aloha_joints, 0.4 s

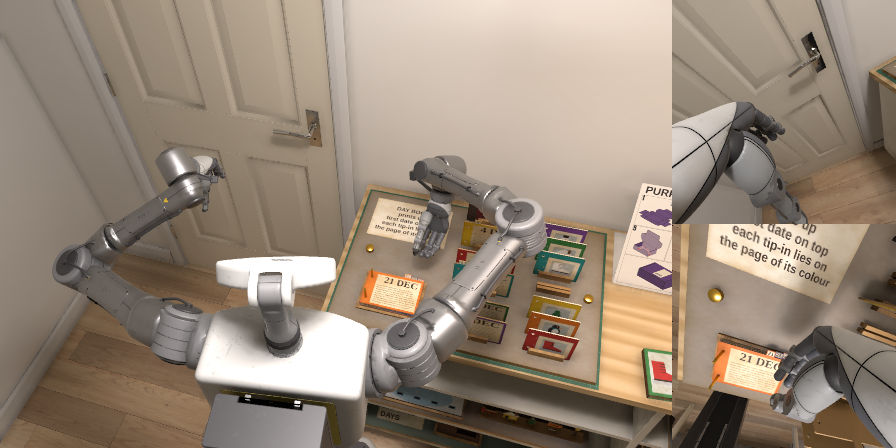R joints 82 56 -89 86 125 -91 69, 551 -226 147, -87 37 -34, 26 -24 -93, 17, tips 16 34 134, 25 67 135, 6 67 135, -11 68 131. L joints 39 69 -18 131 60 -94 55, 585 336 290, 0 0 -100, -100 0 0, 104, tips 9 10 133, 25 -112 135, 7 -113 135, -11 -113 131. Torso joints 714. Base. Camera -467 -243 1523, 61 14 -78, 15 -99 -6
[0.689, 1.200, -0.322, 2.283, 1.054, -1.640, 0.959, 1.00, 0.009, 0.010, 0.133, 0.025, -0.112, 0.135, 0.007, -0.113, 0.135, -0.011, -0.113, 0.131, 1.436, 0.970, -1.550, 1.502, 2.184, -1.585, 1.202, 0.16, 0.016, 0.034, 0.134, 0.025, 0.067, 0.135, 0.006, 0.067, 0.135, -0.011, 0.068, 0.131, 0.714, 0.000, 0.000, 0.000]

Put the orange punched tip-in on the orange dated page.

[0.690, 1.198, -0.326, 2.280, 1.050, -1.639, 0.958, 1.00, 0.009, 0.010, 0.133, 0.025, -0.112, 0.135, 0.007, -0.113, 0.135, -0.011, -0.113, 0.131, 1.517, 1.286, -1.512, 1.880, 2.032, -1.440, 1.246, 0.16, 0.016, 0.034, 0.134, 0.025, 0.067, 0.135, 0.006, 0.067, 0.135, -0.011, 0.068, 0.131, 0.715, 0.000, 0.000, 0.000]
